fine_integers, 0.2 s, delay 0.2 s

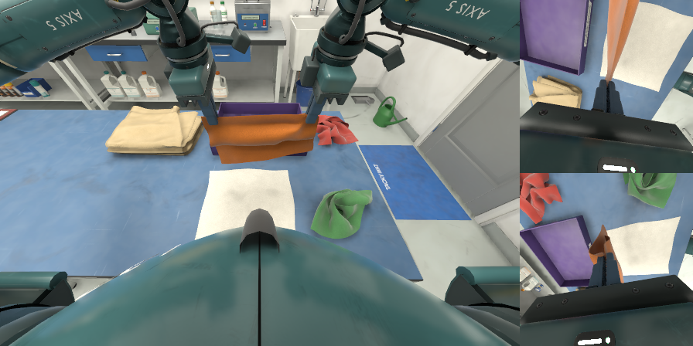R 440 -113 247, 15 6 -99, -99 0 -15, 4. L 436 103 246, 15 -6 -99, -99 0 -15, 3. Base. Head 0 52. Camera 105 0 467, 62 0 -78, 0 -100 0
44047,-11333,24654,-21265,21098,-967,373,43615,10281,24566,-21641,21763,-2353,255,0,0,0,-13,8995

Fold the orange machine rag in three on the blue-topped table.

44103,-11458,30593,-21263,21138,-1010,545,43607,10432,30412,-21643,21725,-2290,432,-6,-2,0,-38,8994
